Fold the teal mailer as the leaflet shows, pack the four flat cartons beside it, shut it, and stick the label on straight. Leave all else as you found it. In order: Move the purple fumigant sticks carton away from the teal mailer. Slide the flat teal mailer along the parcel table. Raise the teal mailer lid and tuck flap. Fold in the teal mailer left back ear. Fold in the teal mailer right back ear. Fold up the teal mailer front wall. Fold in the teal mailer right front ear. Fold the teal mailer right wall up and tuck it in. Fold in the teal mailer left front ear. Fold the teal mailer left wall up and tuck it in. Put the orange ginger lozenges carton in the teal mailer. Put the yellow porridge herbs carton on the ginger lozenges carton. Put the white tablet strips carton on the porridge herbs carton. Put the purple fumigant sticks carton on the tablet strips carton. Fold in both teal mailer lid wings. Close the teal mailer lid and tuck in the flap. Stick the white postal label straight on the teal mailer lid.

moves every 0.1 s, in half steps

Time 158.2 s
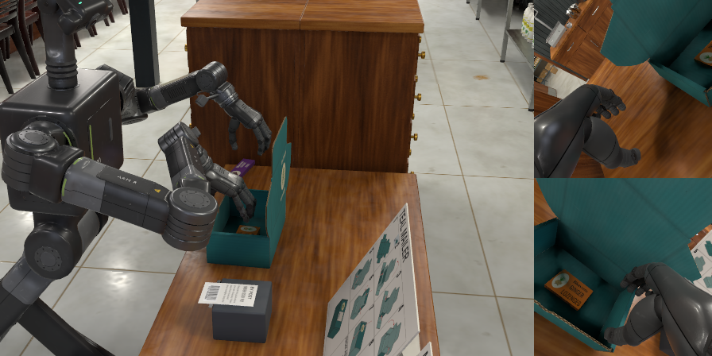C526 R478706618502600507600498496069t515505624i521589625m504589625r487589621l473590609e463667538 L487700705504600508408500539064t515493624i521414625m504414625r487413621l473411609e399682741

R485496379496464502500t500498500l500503499
R492500377494462501500t500497500i500503500m500503500r500503500l499505498
R496500378493462499500i500502500l499505498
R499500378493462499500t500495500i500504500m500504500r500504500l499505498
R500500379493460499500t500497500i500502500m500502500r500502500l500504498e384458369
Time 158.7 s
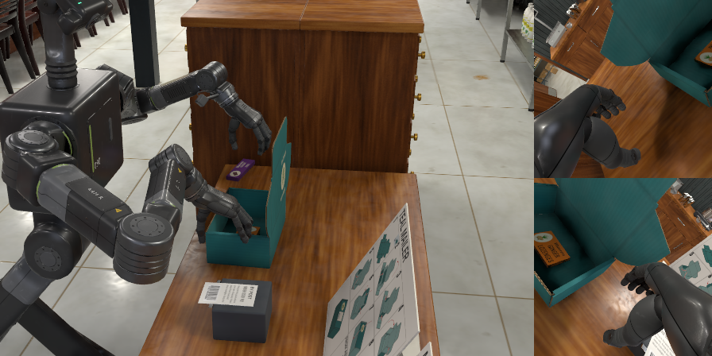C526 R476706591500600503597499525078t515501624i521593625m504593625r487594621l473592608e446661503 L487700706504600508408500539064t515493624i521414625m504414625r487413621l473411609e399682741

R504500377496458499500t500497500i500503500m500502500r500503500l500505498e370456384
R509500381497458500500e368454400
R515500380499458502500i500501500m500501500l499503499
R518500382500458500500
R522500383500458500500
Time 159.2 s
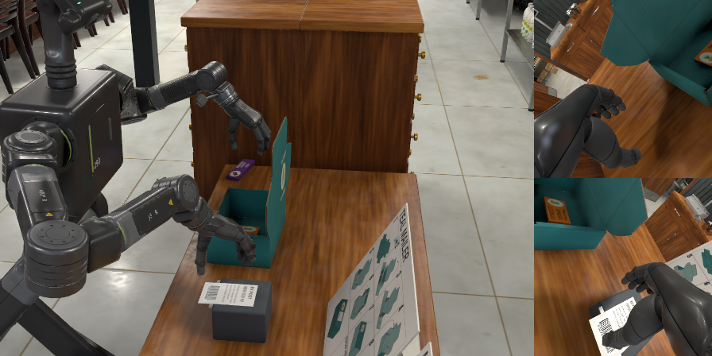C526 R477706563499600500583501556083t515498624i521596625m504595625r487597621l472597606e417651482 L487700706504600508408500539064t515493624i521414625m504414625r487413621l473411609e399682741

R524500382500458500500
R525498383500456500500
R525500383501456498500
R526504386500456500500
R530512386500456500500
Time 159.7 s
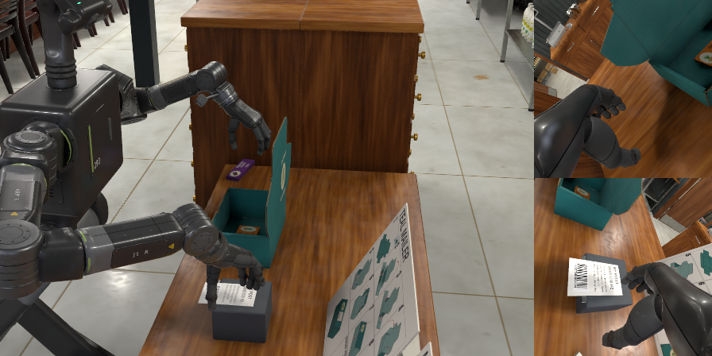C526 R483706535500600500560500580083t515498624i521596625m504595625r487597621l472597606e403649478 L487700705504600508408500539064t515493624i521414625m504414625r487413621l473411609e399682741

R533518392500458500500
R539528394500460500500
R544534395500462500500e553516516
R547540397499462502500e570516524
R549540398498464499500e582518531
